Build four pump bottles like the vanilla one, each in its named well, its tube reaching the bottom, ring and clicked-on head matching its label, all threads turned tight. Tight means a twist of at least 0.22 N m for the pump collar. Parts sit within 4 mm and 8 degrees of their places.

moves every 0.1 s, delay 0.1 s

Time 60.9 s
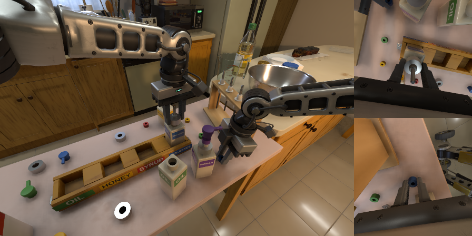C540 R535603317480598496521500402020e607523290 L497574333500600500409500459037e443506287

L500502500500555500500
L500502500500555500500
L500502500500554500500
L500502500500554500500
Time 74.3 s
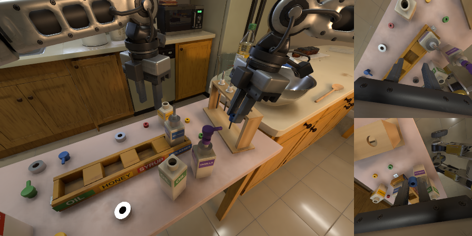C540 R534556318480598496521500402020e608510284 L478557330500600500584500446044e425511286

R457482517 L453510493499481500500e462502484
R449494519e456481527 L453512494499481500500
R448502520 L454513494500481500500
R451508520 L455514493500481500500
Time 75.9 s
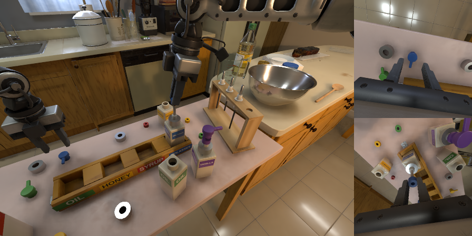C540 R497556333480598496521500402020e573501304 L406591320500600500589500545044e379526254

L499504500
hold
hold
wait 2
R499506500 L501508500
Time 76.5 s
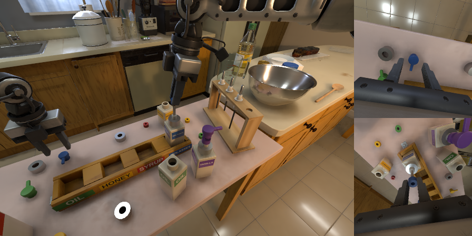C540 R497556333480598496521500402020e573501304 L406593320500600500589500546044e379527253

R498513500 L501517501
R499518500 L501520500
R500518500 L500518500
R500517500 L500512500
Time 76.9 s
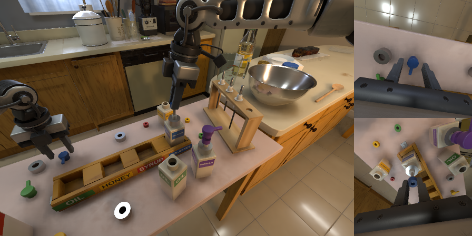C540 R496560333481598496521500402020e573503305 L406599320500600500589501545044e380530254

R500515500 L500506500500500500474
R500509500
L500498500
hold
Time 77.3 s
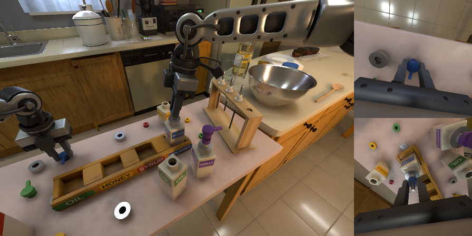C540 R496566333480598496521500402020e573505306 L406602320500600500589500546026e380531255

hold
L500500500500500500490
hold
R500500500500500500514
hold
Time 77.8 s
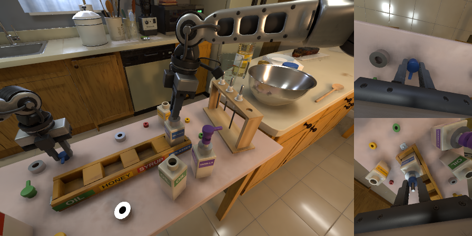C540 R496566333480598496521500402020e573505306 L406602320500600500589501546026e380531255

hold
hold
R500498500 L501498500
R500491500 L505492501
R500482500 L510484502
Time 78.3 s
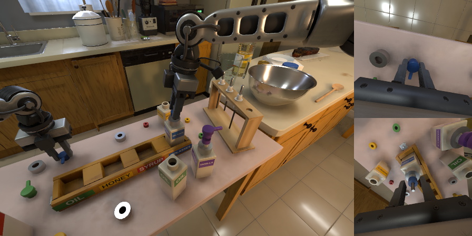C540 R496566333480598496521500402034e573505306 L406601320500600499589501546026e380531255

R503474500 L521476503
R507470501500500499500 L532472504500499500500e508485511
R520471504500500498500 L540470506
R533474507501500497500 L542471506
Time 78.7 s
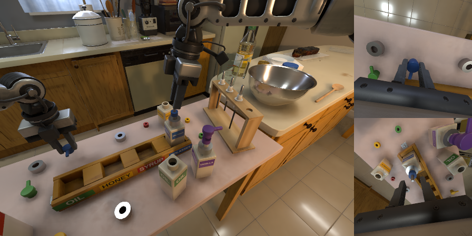C540 R498556333481598496521500402034e574501304 L415592321500600500589500546026e382527258

R543477509501500496500 L544472506
R547480509501500495500e523493486 L545473507500499499500
R548484510501500494500 L545474507
R549486510501500494500 L545475507
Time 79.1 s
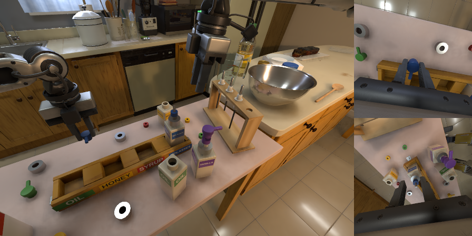C540 R515546336486599497521500402034e583498299 L433580324500600500588500547026e389521267

R550489510501500494500 L545476507
R550492510501500495500 L545476507500499500500
R548496510501500495500 L546476507e533484519
R544501509501500495500 L546477507e535484517
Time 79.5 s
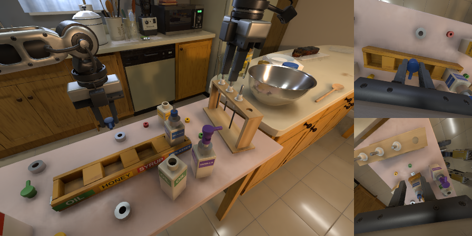C540 R536541340494600499521500402034e592499294 L453569326500600500588500548026e401516276

R532507506501500496500 L546478507500499500500
R518510503 L546479507
R507507502500500499500 L547480507
L547482507
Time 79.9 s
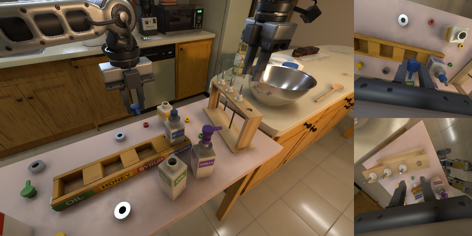C540 R550543343499600500521500402034e598502290 L473559329500600499587501549026e418510283

L546485507501499500500
L542489506
L530498504
L517505503
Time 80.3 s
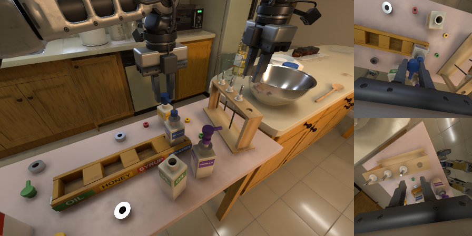C540 R551544343500600500521500402034e598502290 L492553332499600500587501550026e437507287

R499500500 L506505502500500499500
hold
hold
hold
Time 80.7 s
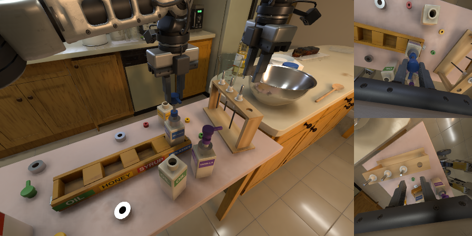C540 R551544343500600500521500402034e598502290 L497554333500600500587500550026e442508287

L500506500
L500512500
L500516500
L500516500
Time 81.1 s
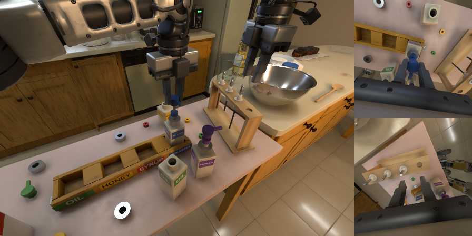C540 R550544343500600500521500402034e598502290 L497557333500600500587500549026e441509288

L500516499
L500518499
L500516499
L499513499
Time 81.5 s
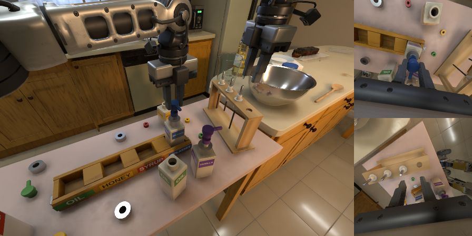C540 R550544343500600500521500402034e598502291 L497560333501600501587499550026e440511288

L499505499
L499496499
L500494499
hold
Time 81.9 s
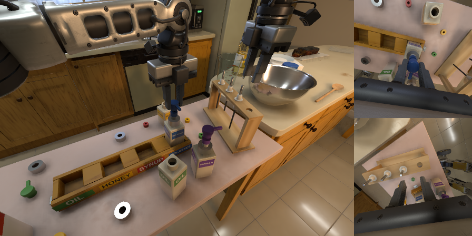C540 R551544343500600500521500402034e598502290 L497560333500600500587500550026e440511288

hold
hold
L500501500
L500503500
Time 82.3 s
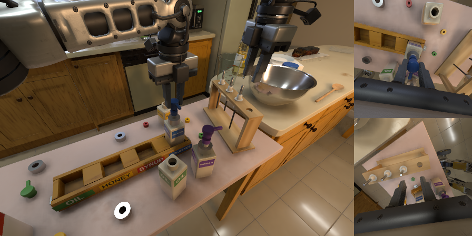C540 R550544343500600500521500402034e598502290 L497559333500600500587500550026e441510288

hold
L500500500500500500516
hold
hold
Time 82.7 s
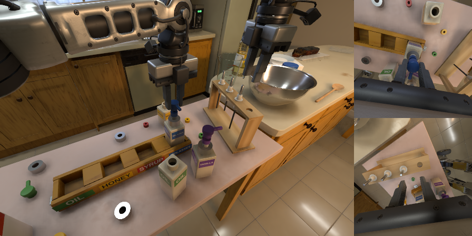C540 R550544343500600500521500402034e598502290 L497560333500600500587500549028e440511288

hold
L500499500
L500493500
L500484500
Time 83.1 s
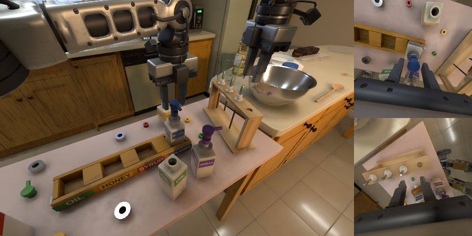C540 R550544343500600500521500402034e598502290 L497559333500600500587500549042e440511288

L500473500
L500467500500500500530
L500471500
L500480500
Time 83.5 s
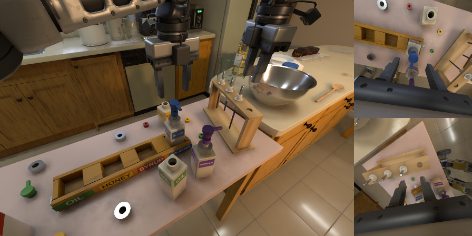C540 R550544343500600500521500402034e598502290 L497547333500600500587500549071e442506287

L500490500
hold
hold
hold
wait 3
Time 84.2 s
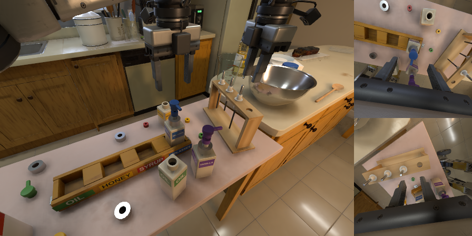C540 R550544343500600500521500402034e598502290 L497544333500600500587500549072e444504286

L500501500
hold
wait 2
B500500505
B500500517
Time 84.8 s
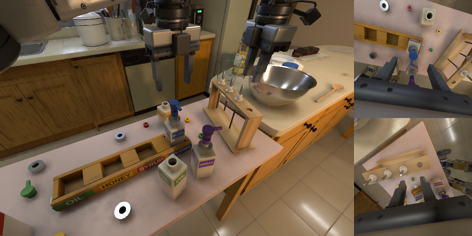C540 R550544343500600500521500402034e598502290 L497544333500600500587500549072e444504286

R499500500 B500500535
B500500551
R498500500 L498500501 B500500561
B500500564
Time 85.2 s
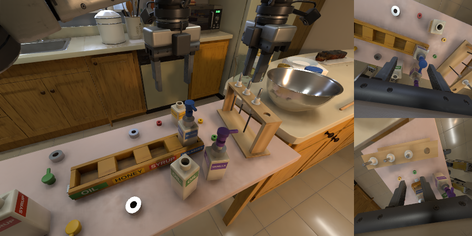C540 R550544343500600500521500402034e600502288 L497544333500600500587500549072e446504287

R499500500 B500500560
B500500550
R501500500 B500500535
B500500517
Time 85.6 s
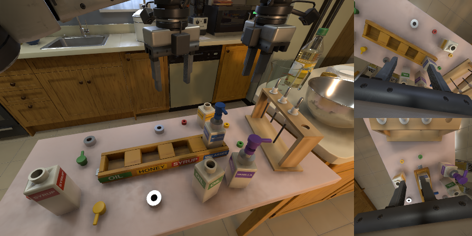C540 R550544343500600500521500402034e599502289 L497544333500600500587500549072e445504286

R502500500 L502500499
R502500500
hold
hold
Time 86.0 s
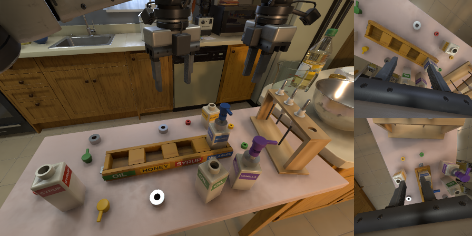C540 R550544343500600500521500402034e598502291 L497544333500600500587500549072e444504286

hold
hold
L502506496500496500500
L505513491500490500500
L510517482500480500500
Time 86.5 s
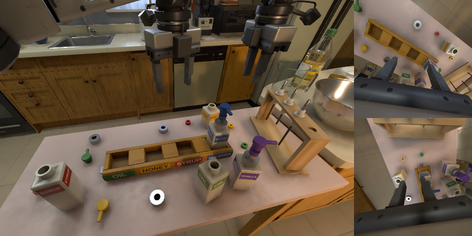C540 R550544343500600500521500402034e598502290 L497546331500600500585500553072e443504286

L516517474500470500500
L519515467500463500500
L521513464500460500500
L521512463500458500500
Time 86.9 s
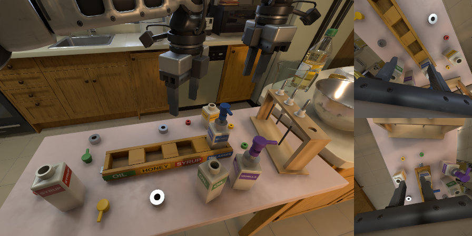C540 R550544343500600500521500402034e598502290 L504553320500600500553500585072e441504286

L522512463500458500500
L522513463500458499500e509488495
L521514464500459499500
L519516466499461500500
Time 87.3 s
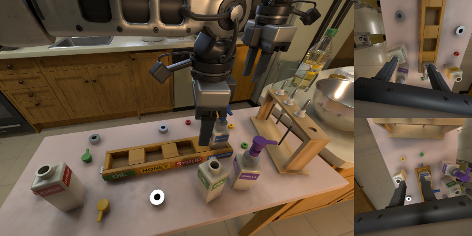C540 R550544343500600500521500402034e598502290 L514558304500600501494499600072e443500284

L517517470499466500500
L511517481500477500500
L505515490500488500500
L502509496
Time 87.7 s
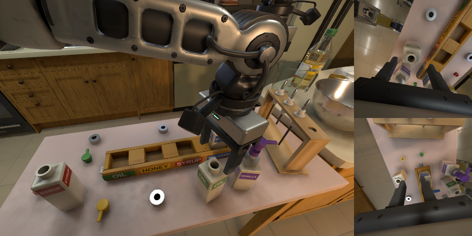C540 R550544343500600500521500402034e598502291 L519565293499600500454499589072e449498283

L501504499
hold
hold
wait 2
L500499500
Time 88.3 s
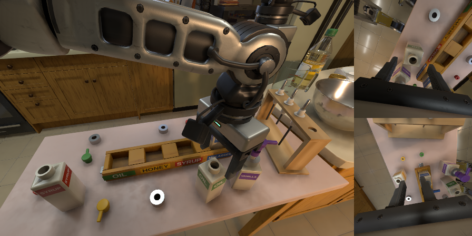C540 R550544343500600500521500402034e598502290 L520567292500600500452500588072e450498283

hold
L500499501
hold
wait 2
L500508499
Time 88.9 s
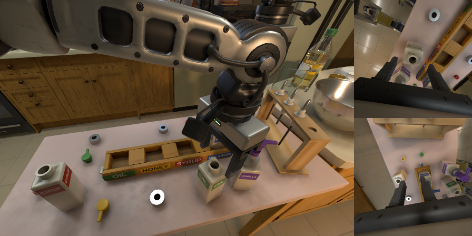C540 R550544343500600500521500402034e598502290 L520567293500600500452500588072e450498283

L500518498
L500529499
L500534500
L500530500
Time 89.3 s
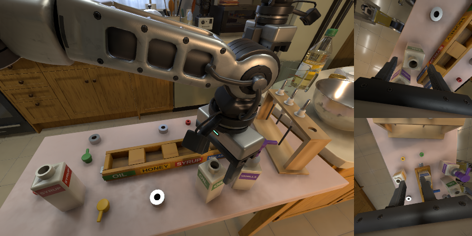C540 R550544343500600500521500402034e598502290 L520574292500600500452500588072e450501284

L500522500
L500512500
L500506500500500499476
L500501500
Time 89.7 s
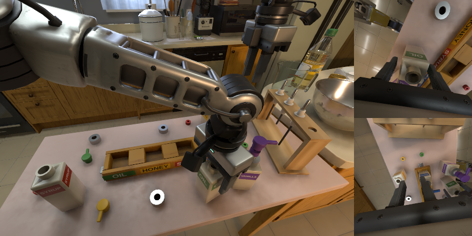C540 R550544343500600500521500402034e598502290 L520584292500600500452500588072e452506286

L500498500
hold
L500498500
L499499500500500500494
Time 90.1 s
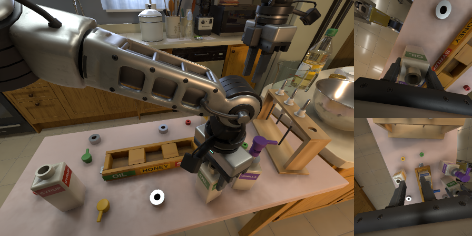C540 R550544343500600500521500402034e598502290 L520584292500600500452500588052e451506286

hold
R501500500 L500497501
R507502503500498500500 L499490501500499500500
R515503506500494500500 L495481502500496500500
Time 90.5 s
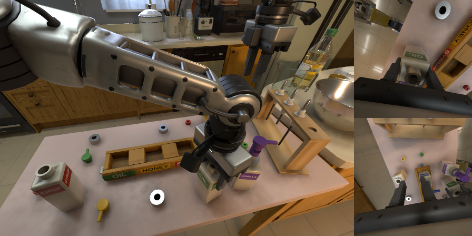C540 R551544343500600500521500402034e598502290 L520583292500600500452500588052e451506286

R525503511500490500500 L483473505500490500500
R534501515500487500500 L471469508500484500500
R541500518500485500500 L459471512500477500500
R543500519500484500500 L452477514500473500500e458481487
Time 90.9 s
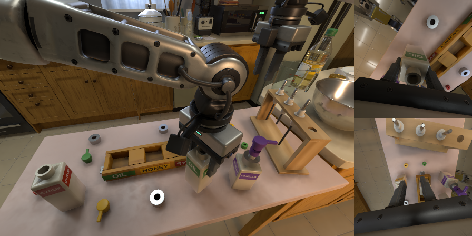C540 R563545349499600500536500407034e601505289 L511572295501600500437500578052e443500284

R544501519500483499500 L448484515500471501500e458484485
R544503519501483499500 L447488515500470501500e459489484
R541507518501484500500 L447492515500470500500e460493483
R536511515500486500500 L446495516500470500500e461496482
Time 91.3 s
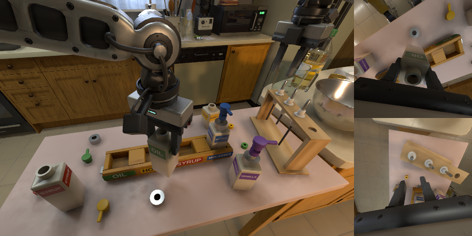C540 R582545357499600500558500418034e602507289 L488565302500600500410500543052e425494278

R523514510500491499500 L446498516500470500500e464499482
R511514506501496499500 L447501516499470500500e468501482
R504509502 L451506515500472501500
R501503500500499500500 L458510513500476501500
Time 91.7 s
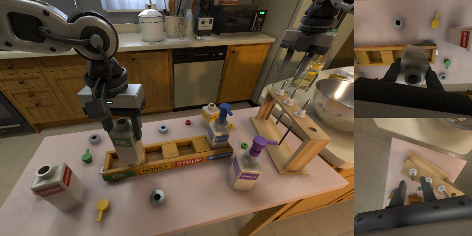C540 R591551361500600500566500425034e602510291 L465565309501600500400501500052e409493270

L472512508500484500500
L484513504500492500500
L494508502500497501500
hold
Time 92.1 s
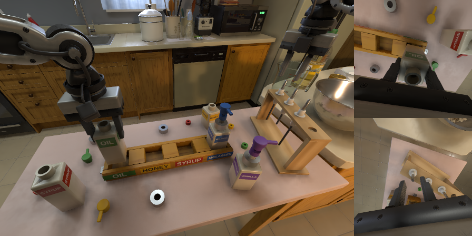C540 R591551361500600500567500426034e602510291 L455571312500600500402500479052e402496267

hold
hold
R499506500 L501505499
R499514500 L501512499
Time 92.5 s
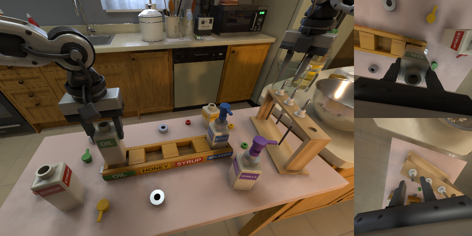C540 R591551361500600500567500426034e602510291 L455571312500600500402500479052e402496267

R500523500 L501517499
R501527500 L501518500
R501524500 L500517500
R500516500 L500514500
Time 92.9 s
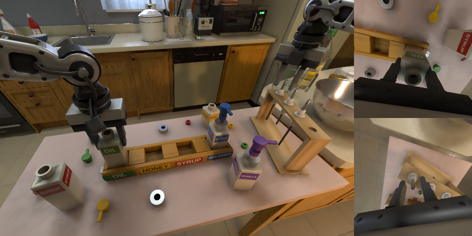C540 R590561361500600500567500426034e604513290 L455579312500600500402499479052e402498269

R500509500 L500507499
R500505500500500500478
R500501500
R500498500
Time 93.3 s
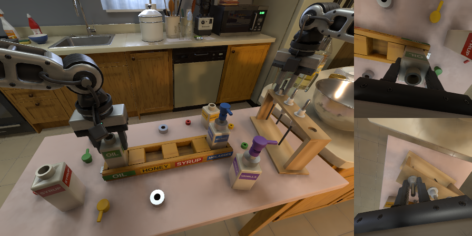C540 R590565361500600500567500426015e604515290 L455582311500600500402500479052e402500270

hold
hold
R500500500501500500496
hold
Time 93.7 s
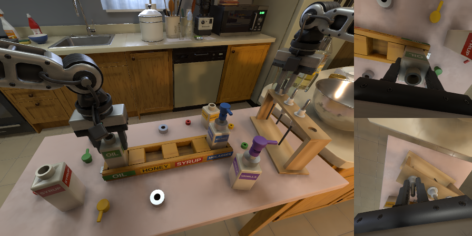C540 R590564361500600500567500426015e604515290 L455582311500600500402500479052e402500270

hold
L500500500500500500518
hold
hold
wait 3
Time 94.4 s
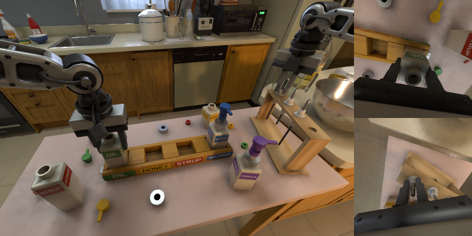C540 R590564361500600501567501426015e605515290 L455582312500600500402500479052e402500270

hold
hold
R500498500 L500499500
R500490500 L500491500
R500478500 L500481500
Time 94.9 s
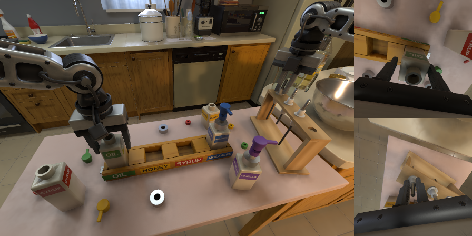C540 R590564361500600500567500426015e604515290 L455581311500600500402499479070e402500270

R500464500 L500468500
R500453500e488479503 L499458500e500481488
R500448500 L498453498
R499449499 L494454495500500500484
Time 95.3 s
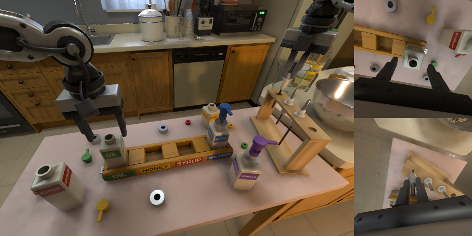C540 R591547361500600501567501426015e602510291 L455566312500600500402500479070e402495266

R496458498 L483461488
R490469496499499499500 L471471481
R476480491499497499500 L463483475
R462486487500496500500 L460491472
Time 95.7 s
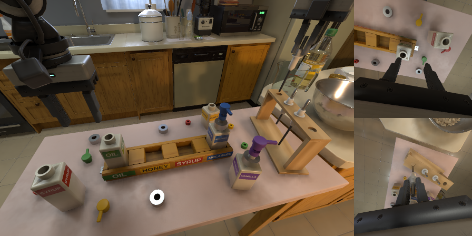C540 R587531359500600500568500426015e595502292 L446551305500600500402500479054e396490257

R453491483500495500500 L459497471e469511460
R450494482500494500500 L458500470e471515459
R448495482500494501500e494487497 L458501470e473520458
R448496481500495501500e491485498 L458500471e476524459
